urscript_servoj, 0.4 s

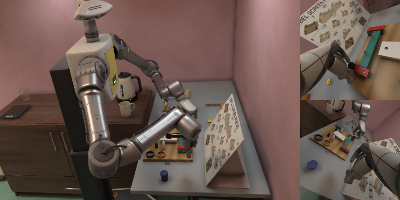R joints 12 63 -24 123 87 -67 -43, 465 -297 152, 0 0 -100, 13 99 0, 17, tips 16 27 122, 17 75 123, 7 47 80, -11 43 71. L joints 31 43 -69 118 21 -55 40, 501 73 66, -1 0 -100, -71 70 1, 16, tips 16 -28 122, 17 -74 124, 7 -47 80, -11 -43 71. Torso joints 909. Base. Camera 400 -1259 922, -7 89 -45, 99 3 -11
servoj([0.2133, 1.1033, -0.4108, 2.1453, 1.5178, -1.1721, -0.7471]) # right
rq_move(213) # right
set_thumb([0.016, 0.027, 0.122]) # right
set_index([0.017, 0.075, 0.123]) # right
set_middle([0.007, 0.047, 0.080]) # right
set_ring([-0.011, 0.043, 0.071]) # right
servoj([0.5482, 0.7500, -1.2096, 2.0571, 0.3726, -0.9677, 0.6917]) # left
rq_move(215) # left
set_thumb([0.016, -0.028, 0.122]) # left
set_index([0.017, -0.074, 0.124]) # left
set_middle([0.007, -0.047, 0.080]) # left
set_ring([-0.011, -0.043, 0.071]) # left
set_torso([0.909])
set_base([0.000, 0.000, 0.0000])

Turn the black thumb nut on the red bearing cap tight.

servoj([0.2152, 1.1006, -0.4137, 2.1408, 1.5160, -1.1727, -0.7491]) # right
set_thumb([0.016, 0.028, 0.122]) # right
servoj([0.3273, 0.3914, -1.0553, 1.9757, -0.1549, -1.6082, 1.3154]) # left
rq_move(216) # left
set_middle([0.007, -0.047, 0.079]) # left
set_ring([-0.011, -0.044, 0.071]) # left
set_torso([0.910])
set_base([0.000, 0.000, 0.0001])
